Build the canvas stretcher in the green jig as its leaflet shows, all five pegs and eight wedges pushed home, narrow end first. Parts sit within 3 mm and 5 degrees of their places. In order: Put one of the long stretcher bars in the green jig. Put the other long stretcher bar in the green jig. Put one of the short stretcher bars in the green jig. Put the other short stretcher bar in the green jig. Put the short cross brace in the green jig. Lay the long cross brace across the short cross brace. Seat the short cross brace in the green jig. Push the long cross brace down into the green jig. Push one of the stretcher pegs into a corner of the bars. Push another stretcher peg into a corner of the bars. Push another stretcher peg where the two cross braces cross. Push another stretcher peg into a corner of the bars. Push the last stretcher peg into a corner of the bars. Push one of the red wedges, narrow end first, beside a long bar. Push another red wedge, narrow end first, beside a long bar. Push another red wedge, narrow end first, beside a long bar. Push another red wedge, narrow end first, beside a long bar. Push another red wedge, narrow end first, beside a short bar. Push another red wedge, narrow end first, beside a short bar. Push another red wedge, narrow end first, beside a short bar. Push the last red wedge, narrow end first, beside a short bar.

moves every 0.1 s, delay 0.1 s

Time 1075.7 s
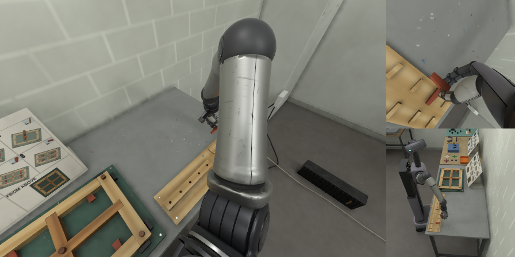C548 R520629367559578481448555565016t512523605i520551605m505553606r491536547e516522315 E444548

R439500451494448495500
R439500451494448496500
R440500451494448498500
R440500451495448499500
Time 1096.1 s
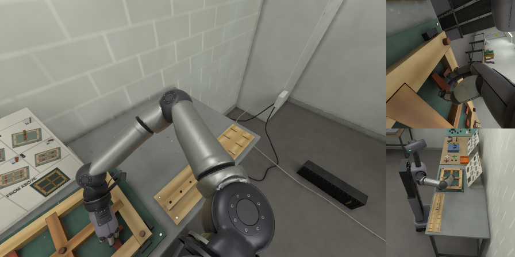C548 R436638268471593476564499423016t513523604i520551606m505552605r491536547e487565330 E444548

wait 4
R501500499
hold
hold
hold
R502500502
R503500504
R504499505501499500500
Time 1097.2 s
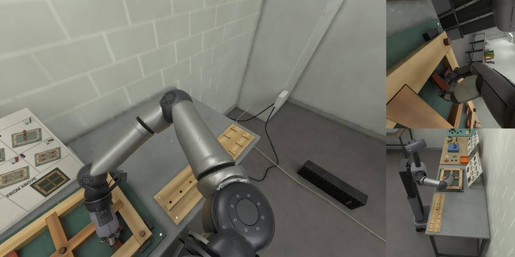C548 R436639268471593476564500423016t513523604i520551606m505552605r491536547e488565330 E444548

R504499505
R504498504
R503497502
R502496501
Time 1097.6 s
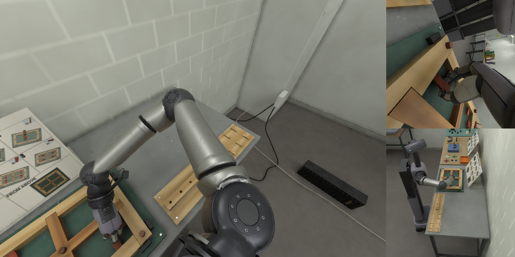C548 R438638271471593476565500424016t513523604i520551606m505552605r491536547e490565331 E444548

R502496500
R501497500503500497500
R499499499505500493500
R498501498508500490500
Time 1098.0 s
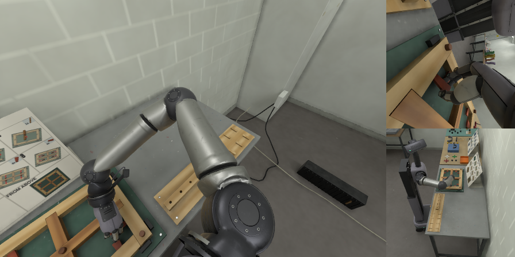C548 R438638271473593477565500424016t513523604i520551606m505552605r491536547e489564331 E444548

R497502497509500489500
R497502497510500489500
R498503497509500489500
R499504499509500489500
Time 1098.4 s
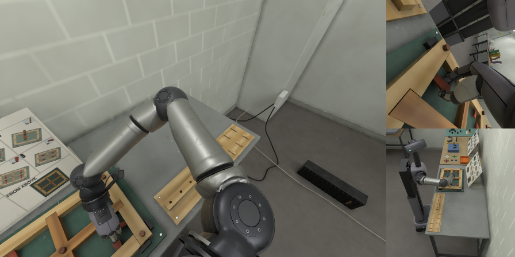C548 R438638271484598486565500424016t513523604i520551606m505552605r491536547e482561327 E444548

R500504500509500489500
R502504501508500490500
R503504502508501491500
hold
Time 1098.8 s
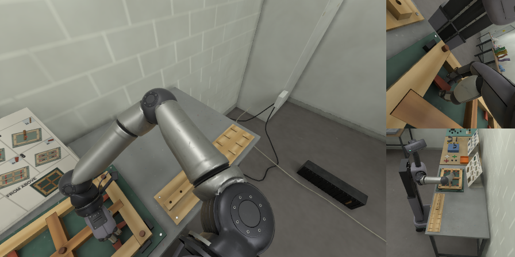C548 R438640272496600495565499424016t513523604i520551606m505552605r491536547e477560323 E444548

R501502500503500496500
hold
hold
hold
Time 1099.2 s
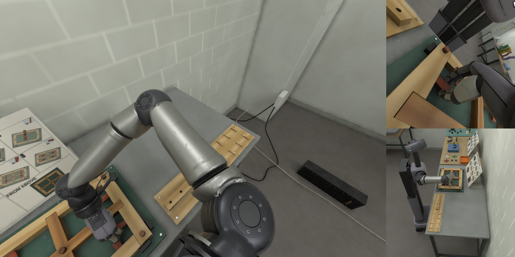C548 R439641272500600499564499424016t513523604i520551606m505552605r491536547e475560322 E444548

hold
R501500501502499499500t502509497i500496498m500496499
R503500502503498498500
R505500503503494498500
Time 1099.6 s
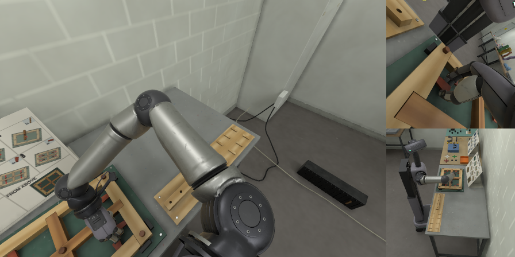C548 R439641272501600500565499424016t513523604i520551605m505552605r491536547e475560321 E444548

R508500503502489498500
R509500503501487499500
R509500502501487500500
R507499502500491500500
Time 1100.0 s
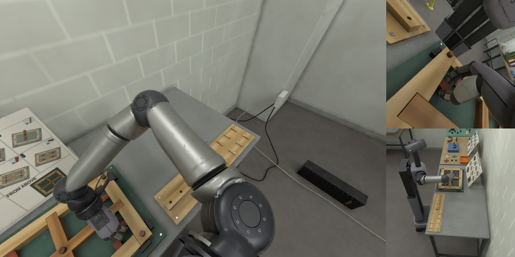C548 R441641274502600502573499431016t514523604i520552605m505552605r491536547e474559321 E444548

R504499500
hold
Rt500509498
hold
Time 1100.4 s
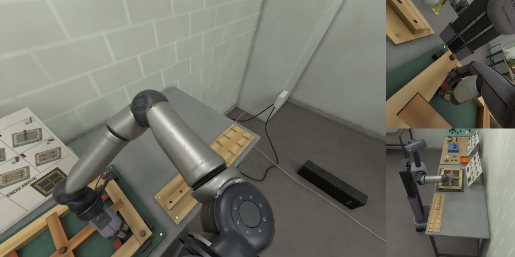C548 R442641274502600502576500436016t514523604i520551605m505552605r491536547e474559321 E444548

hold
Rt500504499i500498499m500498499
Rt501500500i500501500m500500501
Rt500499500i500502500m500502500
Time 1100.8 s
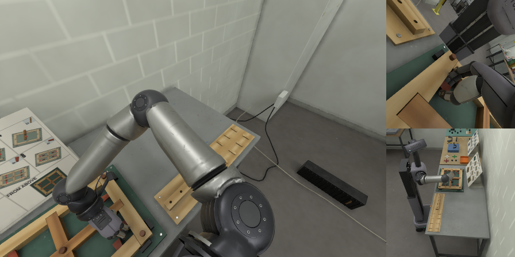C548 R442641274502600502577500436017t514522604i520551605m505552605r491536547e474559320 E444548

Rt500498500i500503500m500503500
Rt500497499i500505500m500504499
Rt500494500i501509501m500508500r500499502
Rt500496500i501510501r500499504
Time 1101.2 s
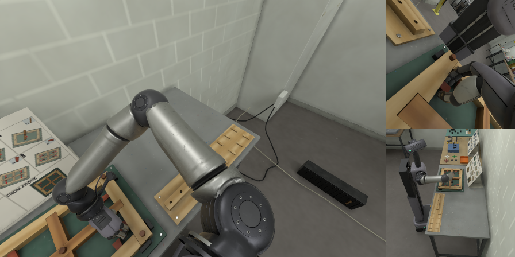C548 R442641274502600502577499436022t514520604i519554605m505556605r491536547e474559320 E444548

Rt499499501i501510501m500504500r500499504
Ri501508500r500499505
Ri501506500r500499504
R501497499r500499504
